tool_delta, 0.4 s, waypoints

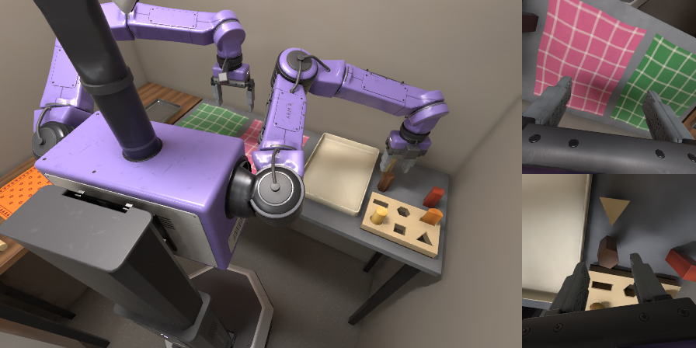R 394 585 527, 0 100 1, 99 0 -10, 55. L -90 460 687, 0 100 0, -96 0 30, 94. Base. Camera 693, -2 76 65, 100 2 0

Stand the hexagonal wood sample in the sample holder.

R499500557500500501500 L500500500 B500500500
